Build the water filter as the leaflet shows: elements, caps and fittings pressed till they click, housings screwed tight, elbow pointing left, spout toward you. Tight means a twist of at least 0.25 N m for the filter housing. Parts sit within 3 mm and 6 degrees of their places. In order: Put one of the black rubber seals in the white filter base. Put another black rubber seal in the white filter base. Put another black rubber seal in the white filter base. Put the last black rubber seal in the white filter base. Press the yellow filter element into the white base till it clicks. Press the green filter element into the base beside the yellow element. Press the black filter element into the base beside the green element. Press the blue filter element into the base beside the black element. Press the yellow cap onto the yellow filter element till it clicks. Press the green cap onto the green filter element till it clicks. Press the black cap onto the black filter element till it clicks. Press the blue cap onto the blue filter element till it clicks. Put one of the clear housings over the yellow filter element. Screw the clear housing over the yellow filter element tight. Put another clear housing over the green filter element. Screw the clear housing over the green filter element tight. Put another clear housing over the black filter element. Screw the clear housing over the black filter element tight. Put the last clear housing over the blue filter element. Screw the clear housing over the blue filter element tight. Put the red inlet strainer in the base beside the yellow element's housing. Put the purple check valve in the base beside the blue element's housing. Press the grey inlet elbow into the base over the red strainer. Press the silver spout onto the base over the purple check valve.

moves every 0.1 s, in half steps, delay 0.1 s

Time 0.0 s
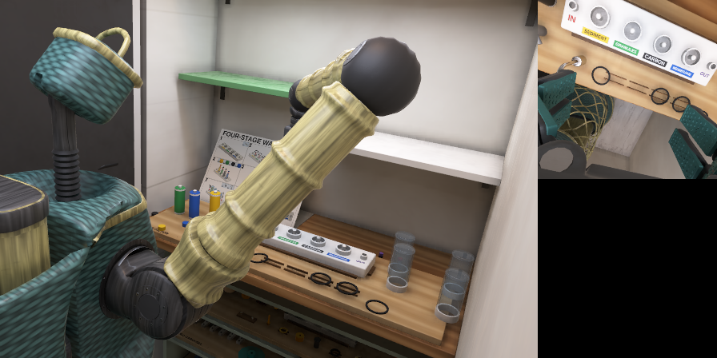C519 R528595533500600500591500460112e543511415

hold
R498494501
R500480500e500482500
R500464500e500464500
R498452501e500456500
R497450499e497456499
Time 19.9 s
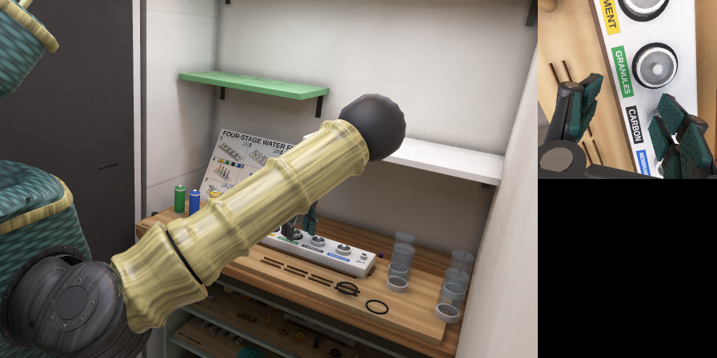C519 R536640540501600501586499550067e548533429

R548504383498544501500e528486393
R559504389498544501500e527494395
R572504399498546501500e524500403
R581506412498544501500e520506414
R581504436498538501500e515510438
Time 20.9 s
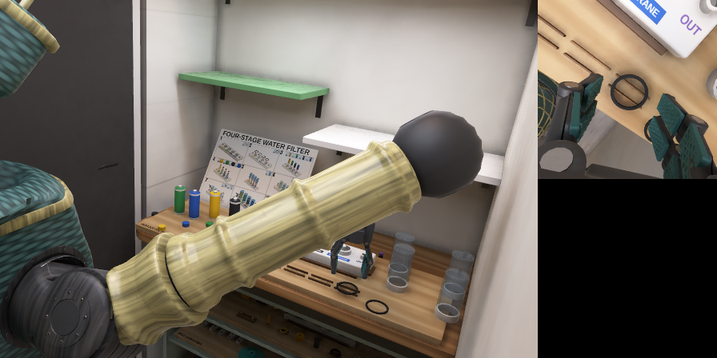C519 R567641499500600500599500485067e559532389

hold
hold
R498514501
R497532499
R499546498
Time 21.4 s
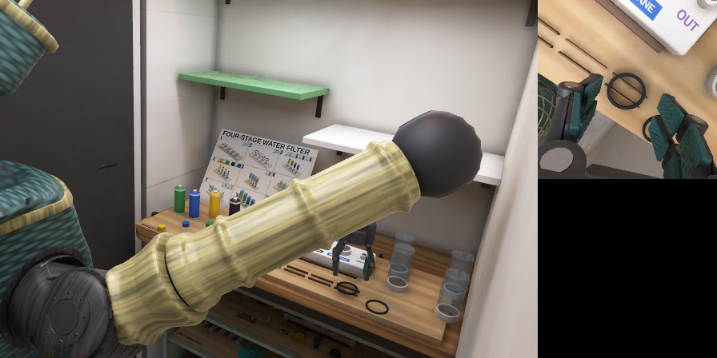C519 R568643498500600500599500485067e559532389

R499552498e510518513
R499540498e509518509
R498524501e505510506
R498510501
R497502499502500499475
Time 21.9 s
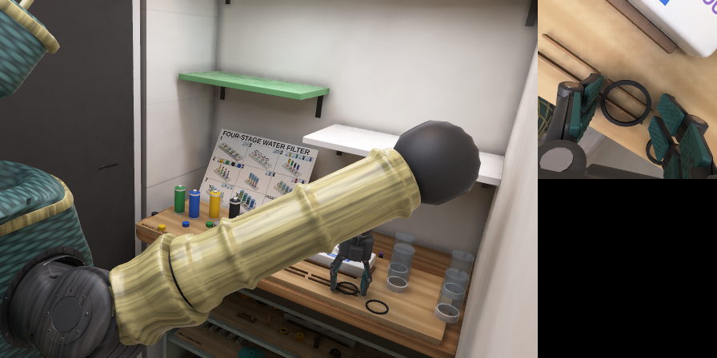C519 R568654498500600500599500485067e561536393

hold
hold
hold
R501500502
R501486502
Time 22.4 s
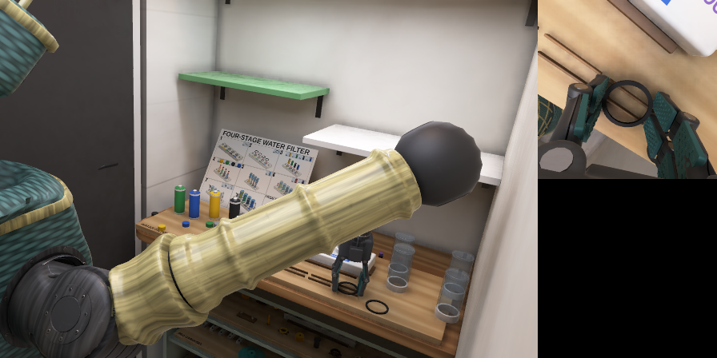C519 R568653498500600501599501485055e561536392

R499470503
R493454508
R485448520e488482508
R473450546e483480534
R462454570e476476562
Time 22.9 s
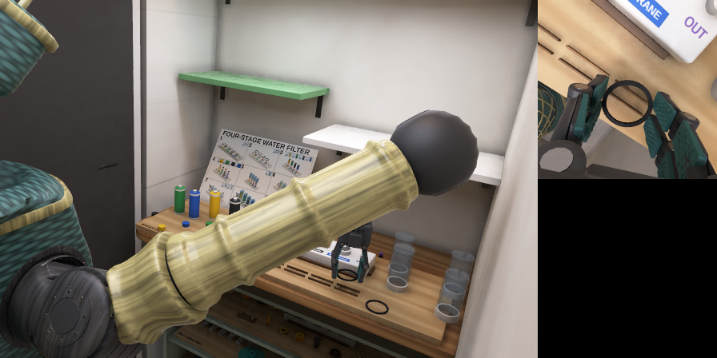C519 R566643501500600501599500485055e559532392

R452462588e471478580
R447468595e468482588
R446472598500500500500e465486591
R450474598e466492588
R463486592e471504581
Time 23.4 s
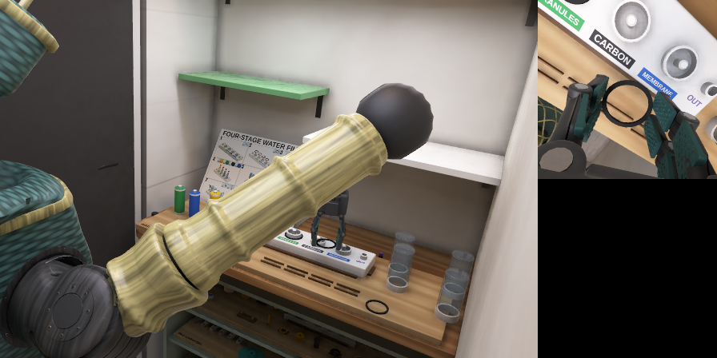C519 R552634526500600499599500485055e550527413

R479500584e477514574
R500518568e487524563
R516528550e496528548
R521526530e502524528
R516518515e502516514
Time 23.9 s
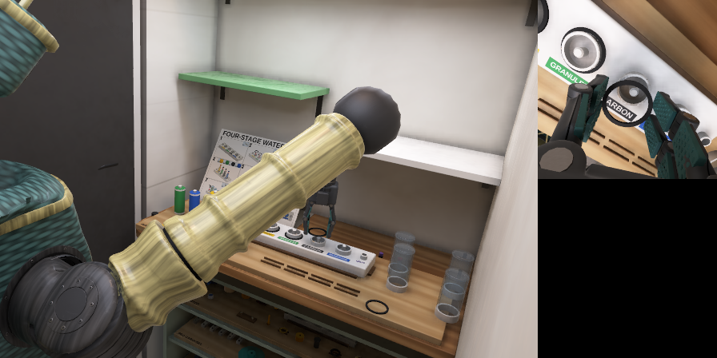C519 R551637545500600499599500485055e545531433

R507508506e503508505
hold
hold
hold
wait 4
R499506498
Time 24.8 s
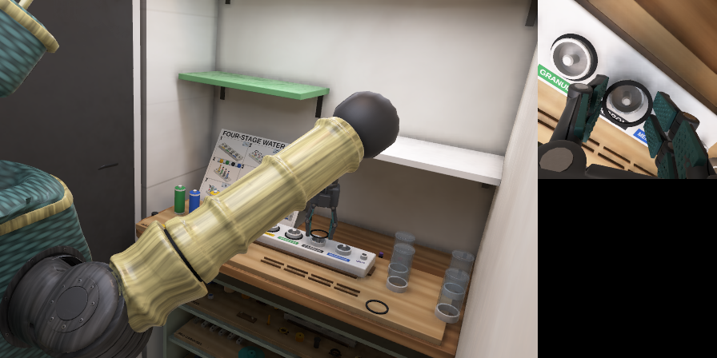C519 R552639546500600500599500485055e545533435

R498512496
R499516498
R500516500
R498518501
R498520501
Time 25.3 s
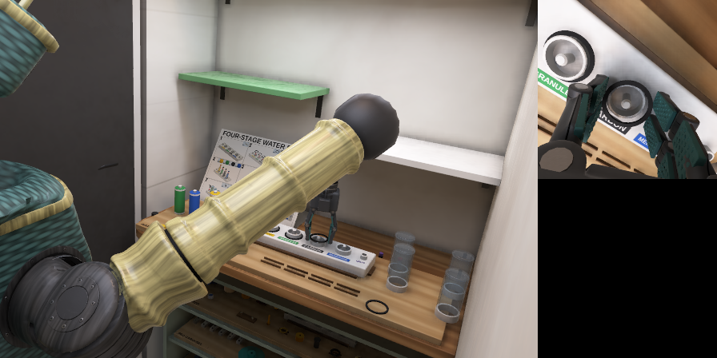C519 R552643546500600500599500485055e545534435

R498520501
R500516500
R499508498
hold
hold
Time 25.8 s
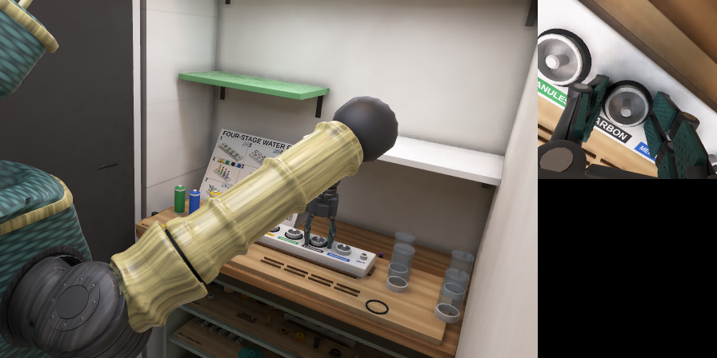C519 R552647545500600500599500485055e546536437

hold
R500500500
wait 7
R500500500500500500515
R498500501500500500508
R498502501
hold
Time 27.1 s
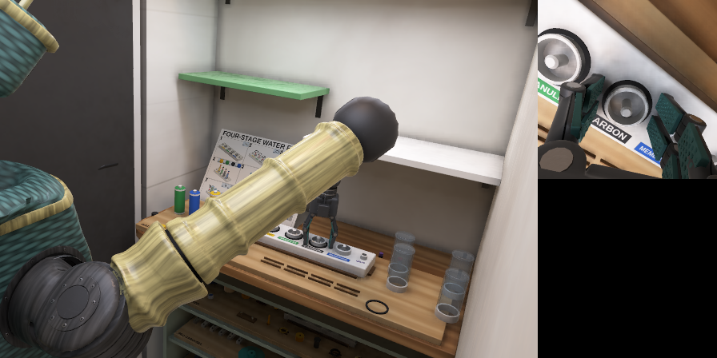C519 R552647546500600500599500485063e546536437

R499498498
R500486500
R498474496502502499504
R500468485502506499500
R501470464500512500500
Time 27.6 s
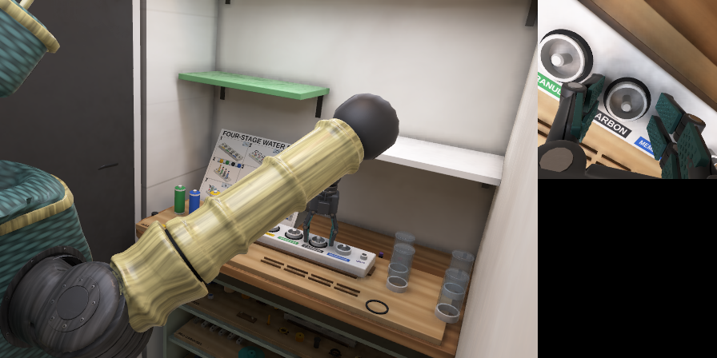C519 R552643545500600500599500484067e545534435

R506480436498524501500e507470444
R508490408498536501500e511466424
R514498392500542500500e513464413
R521502387500546500500e511468409
R530504389498546501500e509474410
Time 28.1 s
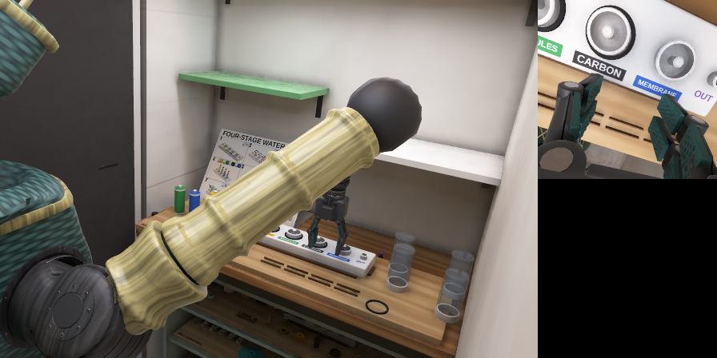C519 R555640523500600501590500456067e547525418

R539506389498548501500e510480412
R549506392498548501500e509484414
R556508397498546501500e507488420
R566508408498546501500e505494429
R571506421498546501500e505500443
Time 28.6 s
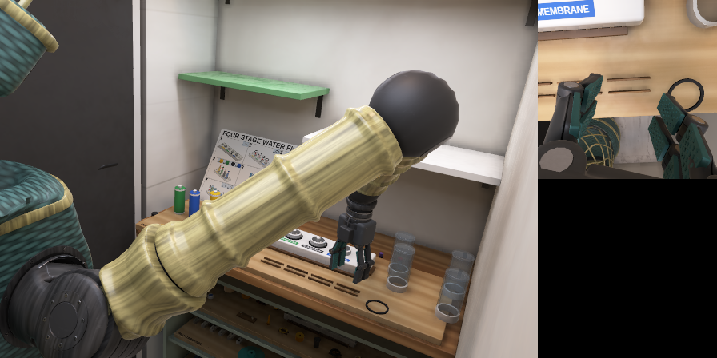C519 R568642494500600501562501422067e550520394

R572504441497538499500e505502463
R563504460497530499500e505504482
R545502479497520499500e502504495
R526502490497512499500
R512500497
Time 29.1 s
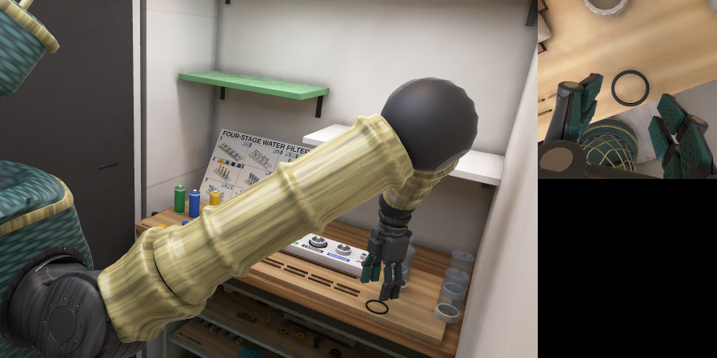C519 R584643482500600500538500407067e552521383

hold
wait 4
R498498501
hold
hold
R498508501
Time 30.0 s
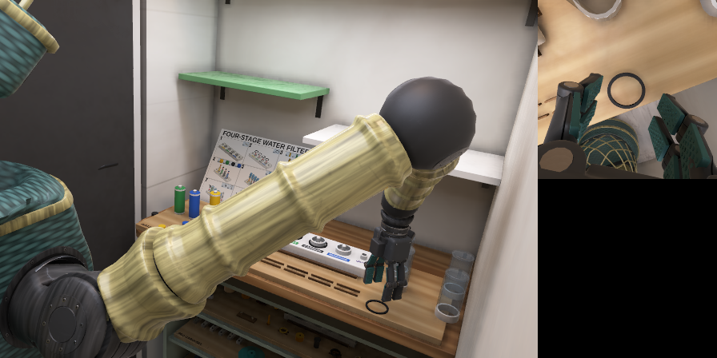C519 R584643482500600499536499407067e552521384

R497518499
R496534500
R496544500
R497544499e514518511
R498536501
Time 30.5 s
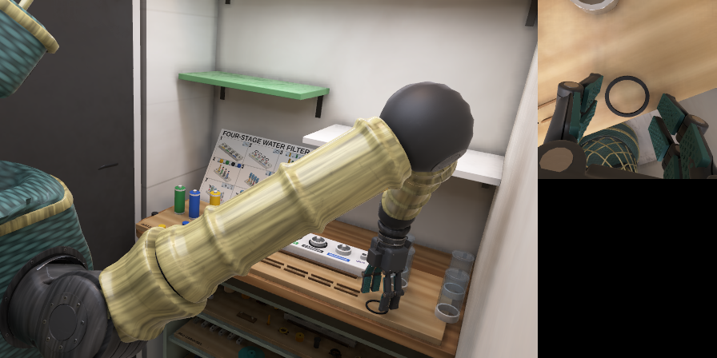C519 R584651482500600499537499407067e553523387

R498524501
R498514501
hold
R499506498502500499490
R499506498500500500490
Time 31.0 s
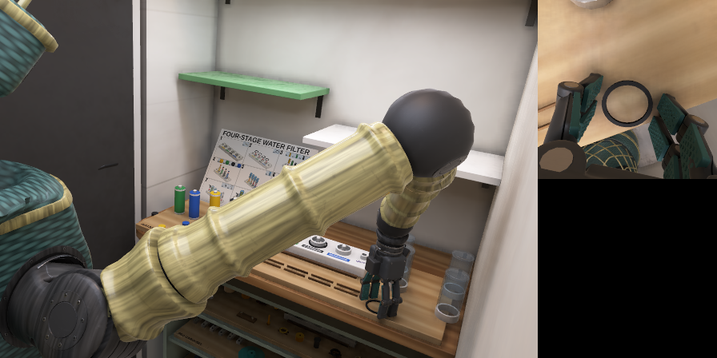C519 R584655482500600499537499407067e554525389

R498506501501500502490
R499508503501500502485
hold
hold
R498506501
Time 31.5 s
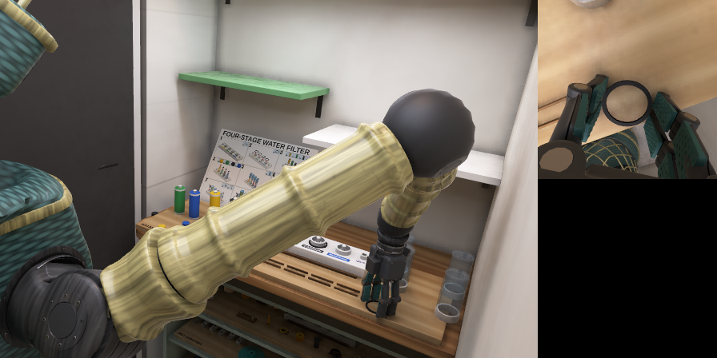C519 R584655482500600499537499407056e554525389

R492492502
R484472503
R474446510e481474487
R465428520e476468491
R465426538e474468510
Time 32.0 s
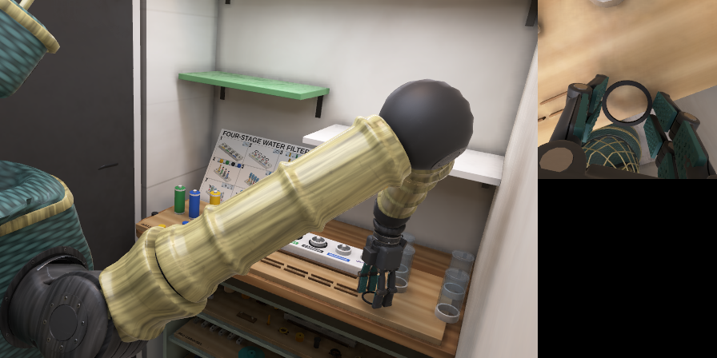C519 R580647483500600500537500407056e552522387

R467432557e477472531
R470444582e478480557
R469458600e481490577
R471478610e482502590
R476492615502500499500e483510598
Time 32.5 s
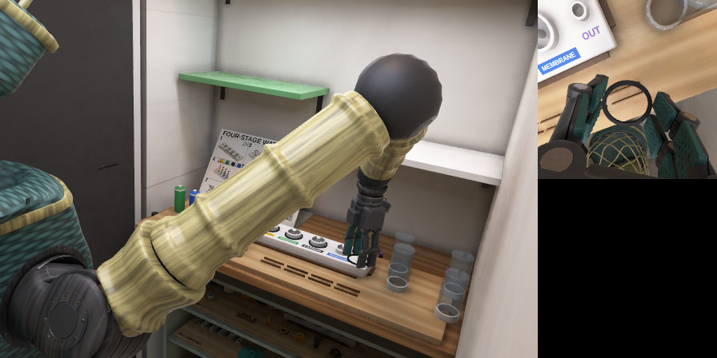C519 R571632504500600499536499407056e545516398

R482512609e488522598
R490526602e491532595
R500532586e495536579
R509526568e498534563
R510516546e501524541
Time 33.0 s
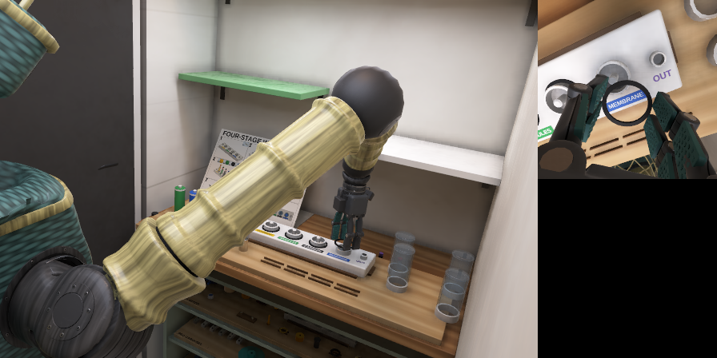C519 R568637531499600499536499407056e542522425

R510508526e501516522
R505502511e502506508
Re501502502
hold
R500500500
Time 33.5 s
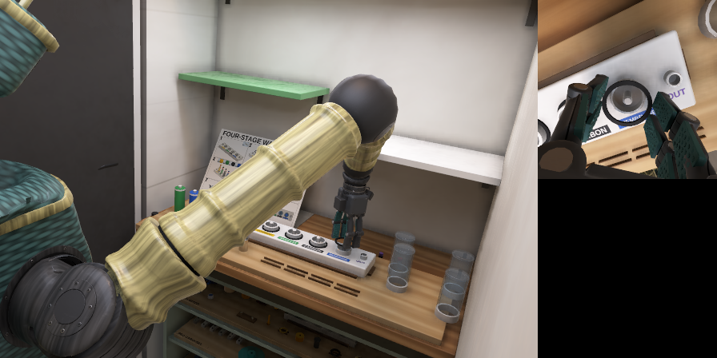C519 R570639536500600500536500407056e542526431

R500500500
R499506498
R499510498
R500514500
R498516501
R498518501
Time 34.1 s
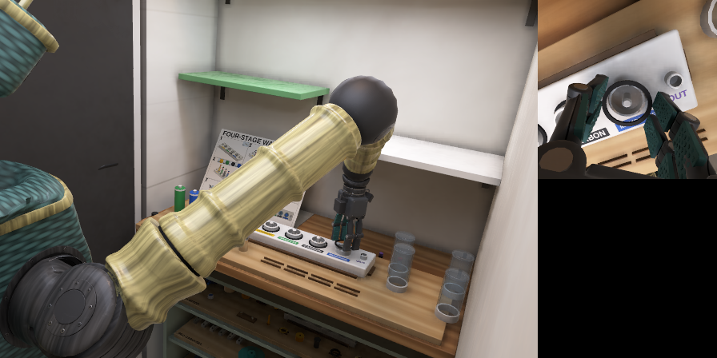C519 R570641536500600500536500407056e542527432

R497520499
R499518498
R500516500
hold
hold
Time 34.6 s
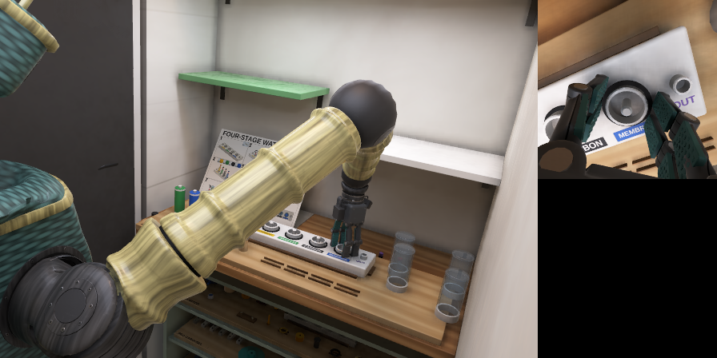C519 R570646536500600500536500407056e543529433

hold
R500500500500500500514
R500500500500500500507
hold
hold
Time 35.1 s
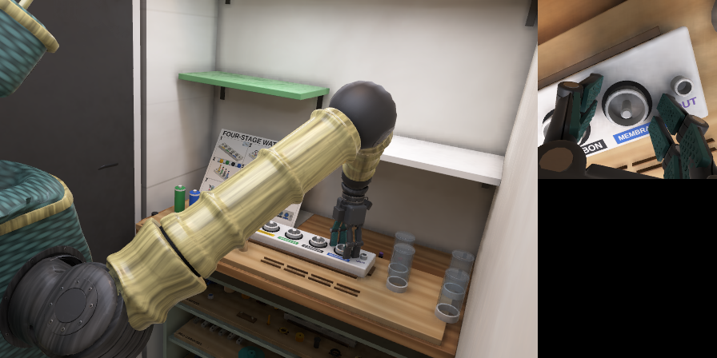C519 R570647536500600500536500407063e543529433

R497496499
R497486499
R496472500500500500489e498490490
R480462496e492480484
R457458489e484466479
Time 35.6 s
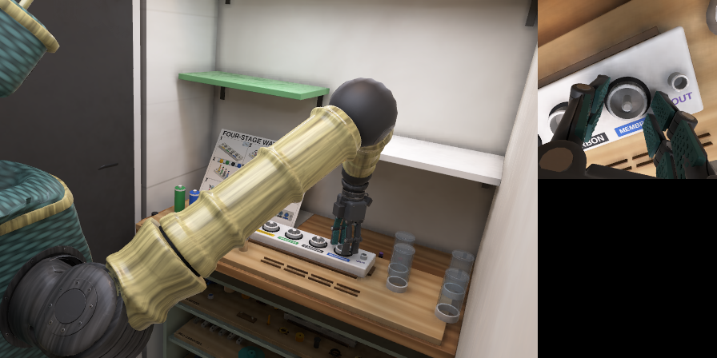C519 R569643535500600500536500407052e542528432

R424458482e473452475
R399460476e464444475
R385464474e457442478
R382466477e455444483
R381468491e452450496
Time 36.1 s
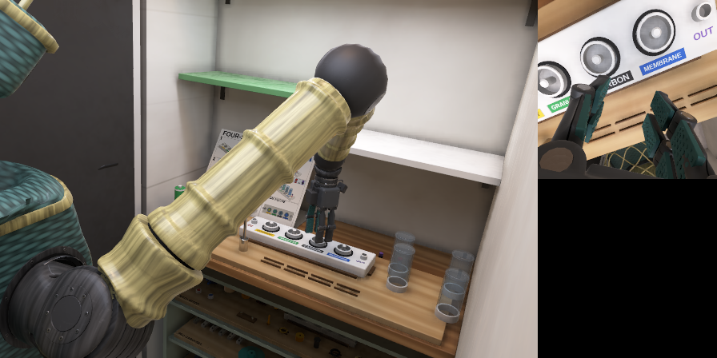C519 R545632530500600500537500407052e534515426

R382466506e447458509
R385464527498500501500e445468523
R389460542e444476537
R392460552e443480544
R396462557e444486546
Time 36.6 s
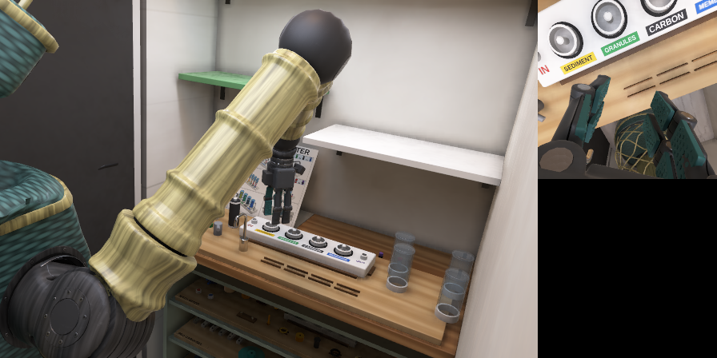C519 R514622536500600500536500407052e519503430

R398462560e443490548
R399462562e443492548
R403462567e442498551
R409462575e442506555
R421464587e446516564
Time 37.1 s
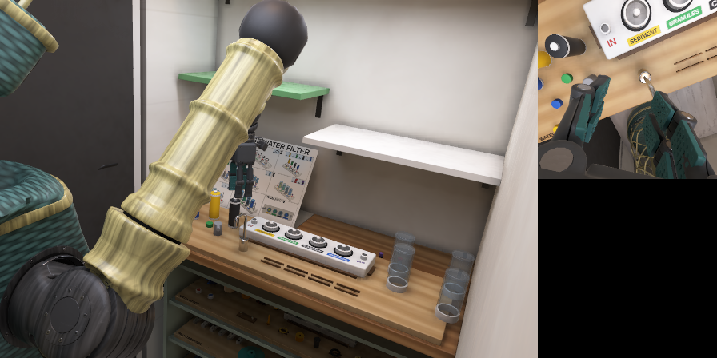C519 R487612553500600500536500407052e502500443

R433464599e448526573
R446468608e450538578
R456474610e454550581
R464488604e459556578
R473510590e465556571
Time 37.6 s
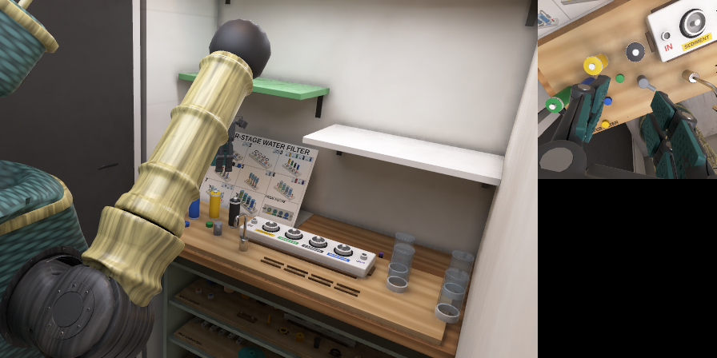C519 R471603581500600499536499407052e488509463

R481540568e475554560
R488564545e486548546
R496578524e497538532
R500576509e503528521
R503558501e505518511
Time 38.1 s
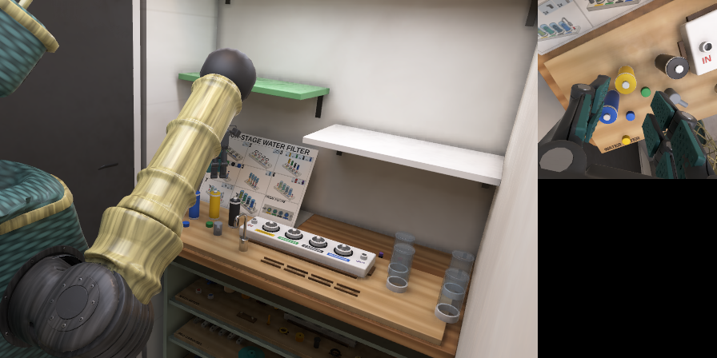C519 R466617594499600499536499407052e481523479

R502534499502500499500e504510505
R502514499
hold
R500500500
hold
R500502500
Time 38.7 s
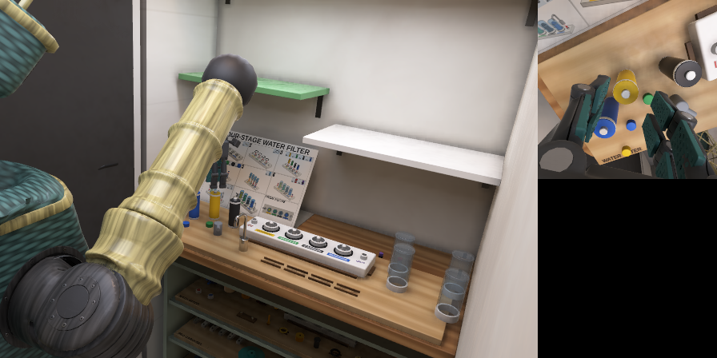C519 R467624594500600500536500407052e482526481

R500510500
R499522503
R499540503
R499554503
R499552503
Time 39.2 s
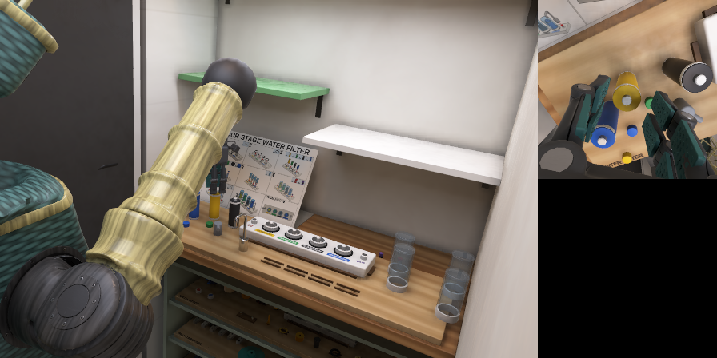C519 R466631594500600500536500407052e482528482

R501542502
R499528498
R499516498
R500506500
R498502501500500500472
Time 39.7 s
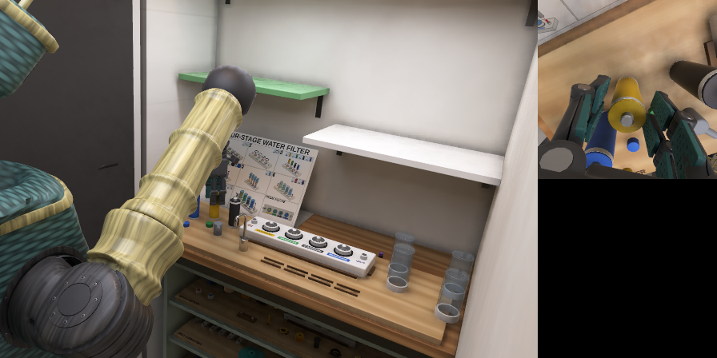C519 R467640595500600500536500407052e482532485

hold
R499500498
Re506500499
R500498500
R500484500
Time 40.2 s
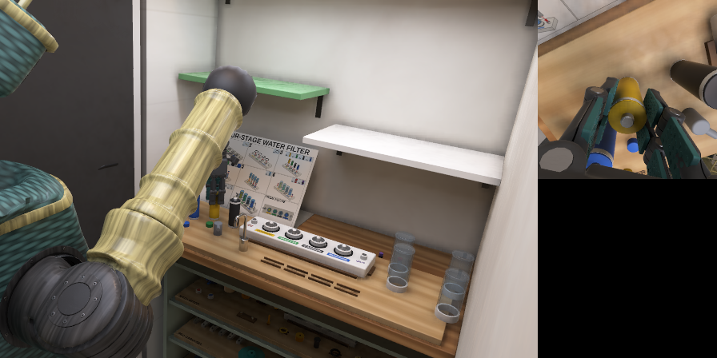C519 R466640595500600500536500407033e482532485

R499466498
R497432499
R499406498e496466478
R505390496e500462471
R514390491e504462470
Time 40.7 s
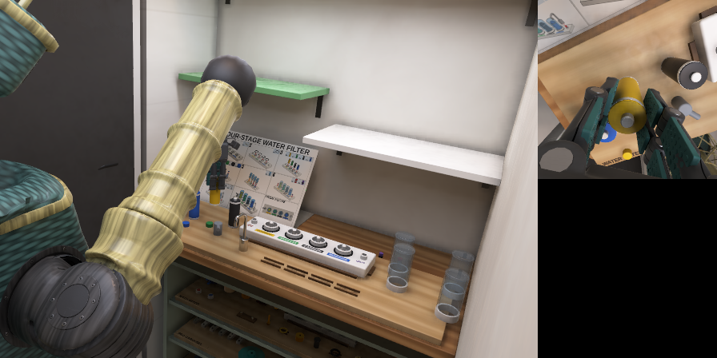C519 R466623594500600500536500407033e482527481

R530412479e515464466
R549444468e529468462
R574478455e548472456
R595502443e562476449
R605516436e570480446
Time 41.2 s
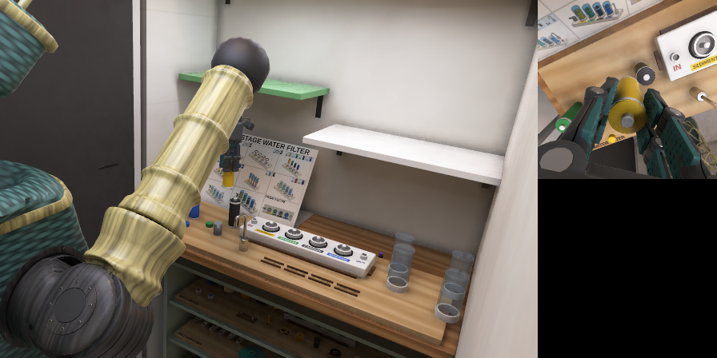C519 R480607586500600500536500407033e488517471

R607522435e571486448
R607526435e569490449
R601530438e563496451
R586536447e554502460
R566538461e541508474
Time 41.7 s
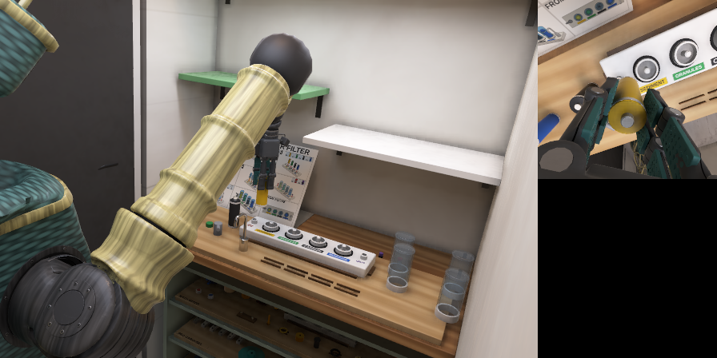C519 R509614569499600500536500407033e507513456

R536534479e524508489
R512526492e509508500
R501514497
hold
hold
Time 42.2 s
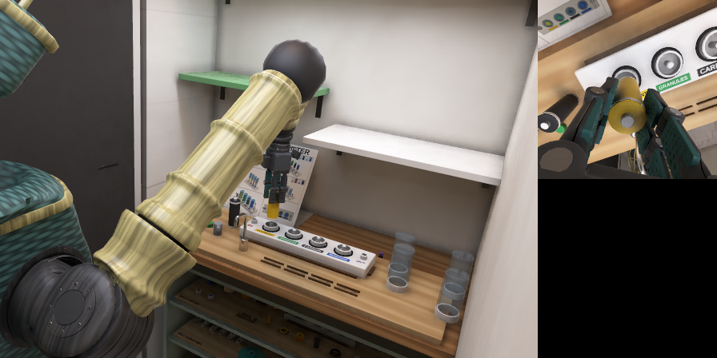C519 R516622565500600500536500407033e513515453

hold
R497508503
R495516504502500499500
R497522503
R498522501
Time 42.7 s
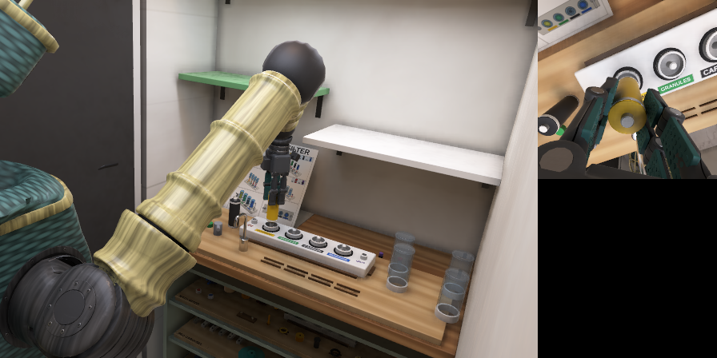C519 R515624566500600500536500407033e513516454

R500520500
R500520500
R499518498
R499516498
R498516501
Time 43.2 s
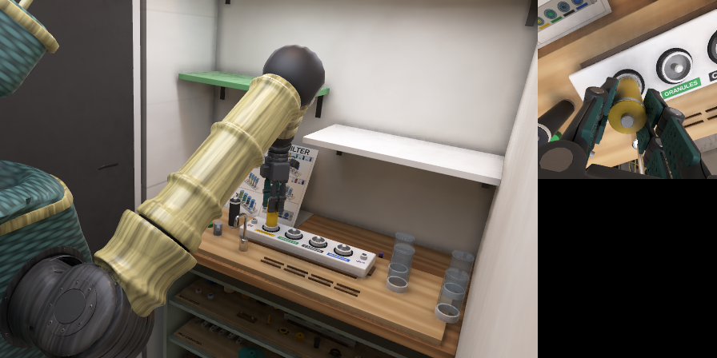C519 R515630566500600501536500407033e513518456

R498514501
R500510500
hold
hold
R497504499
R497500499500500500515
